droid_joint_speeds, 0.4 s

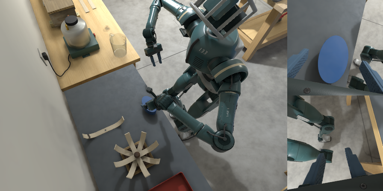R joints 72 77 -89 136 -77 58 -54, 273 -166 76, -13 55 -83, 97 25 1, 40. L joints 74 60 -81 121 -90 56 -16, 414 119 105, 16 -55 -82, -96 -28 0, 103. Torso joints 387. Base. Camera 601 628 1093, -14 -49 -86, -96 29 -1

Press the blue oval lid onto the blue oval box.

[0.00, 0.00, 0.00, 0.00, 0.00, 0.00, 0.00, 0.64, 0.16, 0.36, 0.23, 0.10, 0.45, 0.27, -0.24, 0.00, 0.000, 0.000, 0.000, 0.000]
